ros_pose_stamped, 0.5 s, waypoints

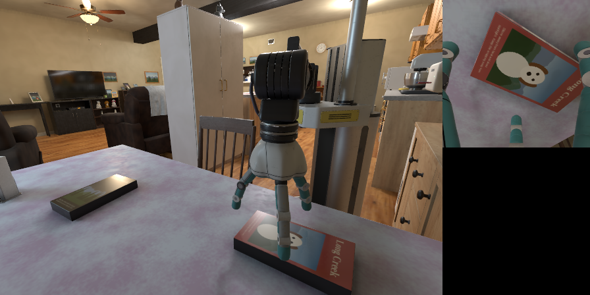R 470 699 66, 0 1 -100, -75 66 0, 142, tips 0 -81 147, 71 41 147, -71 41 147. Camera 597 1009 302, -10 -95 -29, -99 11 -3
pose: {position: {x: 0.4704, y: 0.6993, z: 0.0658}, orientation: {x: -0.414, y: 0.910, z: 0.002, w: 0.002}}
gripper: {position: 0.1421}
thumb: {thumb_x: 0.0000, thumb_y: -0.0814, thumb_z: 0.1466}
index: {index_x: 0.0710, index_y: 0.0407, index_z: 0.1471}
middle: {middle_x: -0.0713, middle_y: 0.0413, middle_z: 0.1469}

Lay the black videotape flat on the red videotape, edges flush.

pose: {position: {x: 0.6068, y: 0.6086, z: 0.0786}, orientation: {x: -0.177, y: 0.973, z: 0.092, w: 0.119}}
thumb: {thumb_x: 0.0000, thumb_y: -0.0816, thumb_z: 0.1465}
index: {index_x: 0.0711, index_y: 0.0406, index_z: 0.1471}
middle: {middle_x: -0.0708, middle_y: 0.0406, middle_z: 0.1472}
